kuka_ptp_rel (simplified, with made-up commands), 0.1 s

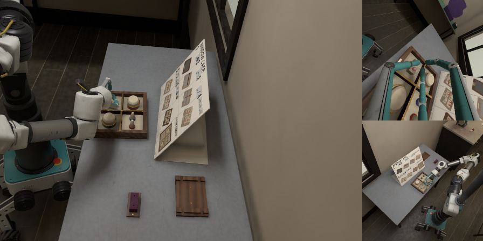R joints 82 116 -113 137 -39 33 152, 329 -210 913, 38 77 -52, 91 -21 35, 16, tips 0 -15 199, 13 7 199, -13 7 199. Torso joints 280. Base. Camera 124 -1174 1707, 36 64 -68, 92 -38 12

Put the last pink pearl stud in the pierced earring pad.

PTP_REL {A1 0.00, A2 0.15, A3 2.35, A4 -0.84, A5 -1.02, A6 2.58, A7 1.79}
GRIP(35.9)
SET_thumb({thumb_x 0.0, thumb_y -6.0, thumb_z 0.0})
SET_index({index_x 4.0, index_y 3.0, index_z 0.0})
SET_middle({middle_x -5.0, middle_y 3.0, middle_z 0.0})
